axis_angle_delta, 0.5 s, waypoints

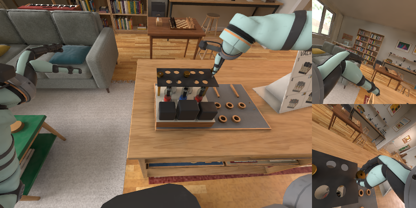R 515 -339 219, 4 0 -100, 74 -67 3, 18, tips 11 24 104, 18 56 105, 4 53 105. L 490 150 325, 59 -75 -30, -81 -53 -25, 81, tips 13 10 103, 18 -89 104, 3 -89 105. Base. Camera 156 -17 512, 61 -14 -78, -19 -98 3

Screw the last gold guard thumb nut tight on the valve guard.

right position: -0.1 0.0 0.0; rotation: -0.19 -0.98 -0.04 0.4; gripper: 0.3; thumb: 0.2 0.7 -0.1; index: 0.0 -0.5 -0.1; middle: 0.0 -0.2 0.0
left position: 0.0 0.0 0.0
base: 0.0 0.0 0.0
